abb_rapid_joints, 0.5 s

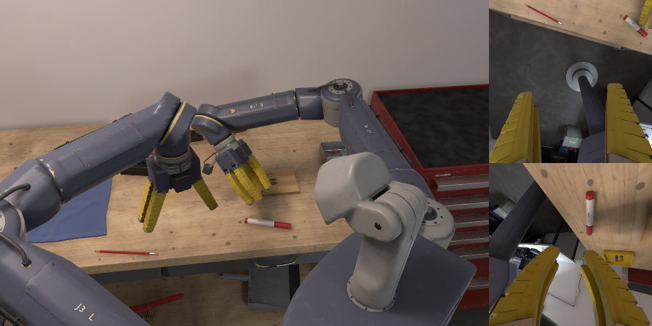R joints 92 43 -104 88 -117 146 -32, 478 -320 1032, -71 -5 -70, 26 -94 -20, 41. L joints 114 17 -90 110 -101 108 -142, 447 -10 1219, 0 0 -100, -36 -93 0, 110. Camera -106 437 1961, 49 -58 -65, -75 -66 2
T_ROB_R: MoveAbsJ [91.5,43.5,-104.0,88.1,-117.2,146.1,-32.1], vmax, fine, tool0;
T_ROB_R: g_MoveTo 40.9;
T_ROB_L: MoveAbsJ [113.8,16.8,-89.5,110.2,-100.6,108.1,-142.3], vmax, fine, tool0;
T_ROB_L: g_MoveTo 110.1;

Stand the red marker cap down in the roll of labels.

T_ROB_R: MoveAbsJ [87.1,43.8,-103.8,99.4,-129.3,132.3,-23.3], vmax, fine, tool0;
T_ROB_R: g_MoveTo 40.0;
T_ROB_L: MoveAbsJ [113.8,16.8,-89.5,110.2,-100.7,108.1,-142.3], vmax, fine, tool0;
